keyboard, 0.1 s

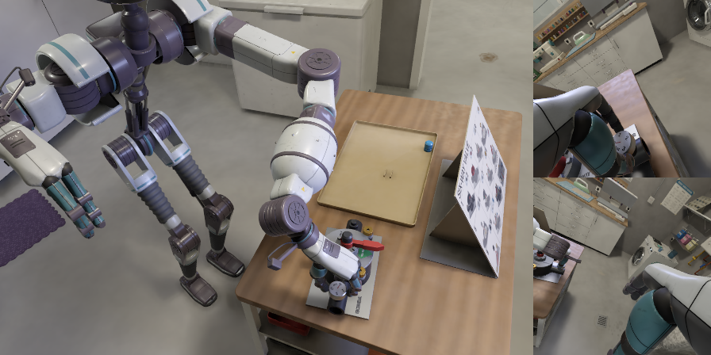R -409 502 490, 0 100 0, 77 0 -64, 119, tips 21 -14 152, 30 130 154, 6 130 155. L 63 897 523, 1 100 1, -96 1 28, 22, tips 21 -29 153, 22 -88 155, 9 -54 90. Base. Camera 1795, -8 69 72, 99 12 0

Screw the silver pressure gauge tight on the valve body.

L> r1 e11 x15 middle 0 -1 -2
